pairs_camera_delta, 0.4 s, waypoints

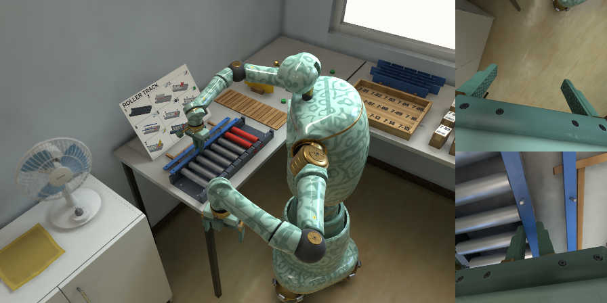R -128 -14 1665, 5 73 68, -77 -40 49, 19. L -13 269 1219, 4 72 69, 92 24 -31, 110. Base. Camera 1998, -5 -73 -69

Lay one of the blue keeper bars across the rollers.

R: position x=+0 y=+5 z=+7 rotation rx=+0.2 ry=+0.1 rz=+0.0 grip=-19 | L: position x=+0 y=+0 z=+0 | base forward=+0 left=+0 turn_left=+0.0
